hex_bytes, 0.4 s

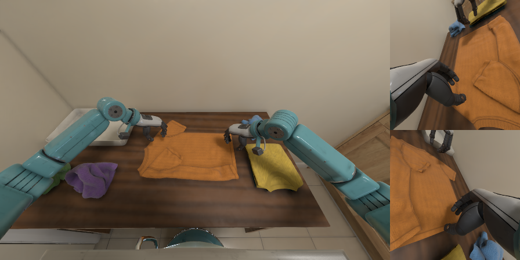R 165 462 323, 0 100 0, -64 1 77, 37, tips 15 21 125, 21 73 125, 4 73 125. L -171 463 368, 0 100 -1, -84 0 -54, 37, tips 16 -21 124, 21 -72 125, 4 -72 125. Base. Head 0 49. Camera 1354, 0 75 66, 100 0 0

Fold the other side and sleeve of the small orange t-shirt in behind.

7018EF80E80C817ADE9CE80080080080080080080080080068368A80980280566C9DF800800800800800800800800800800800800800800
